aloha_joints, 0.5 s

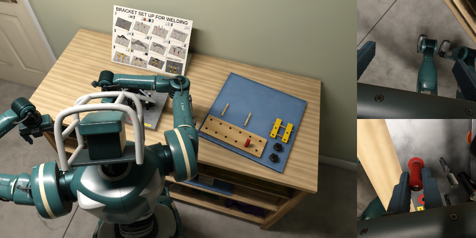R joints 85 17 -86 88 -95 93 14, 467 -25 75, -1 0 -100, 84 -55 0, 17. L joints 102 70 -89 127 -79 97 -122, 347 269 156, 0 0 -100, 0 -100 0, 110. Torso joints 373. Base. Camera -363 -70 1200, 52 -17 -84, -29 -96 1
[1.779, 1.213, -1.560, 2.222, -1.387, 1.690, -2.121, 1.00, 1.478, 0.299, -1.498, 1.540, -1.656, 1.617, 0.243, 0.15, 0.373, 0.000, 0.000, 0.000]

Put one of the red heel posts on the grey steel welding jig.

[1.780, 1.213, -1.560, 2.222, -1.387, 1.690, -2.121, 1.00, 1.466, 0.299, -1.505, 1.538, -1.667, 1.605, 0.245, 0.00, 0.373, 0.000, 0.000, 0.000]
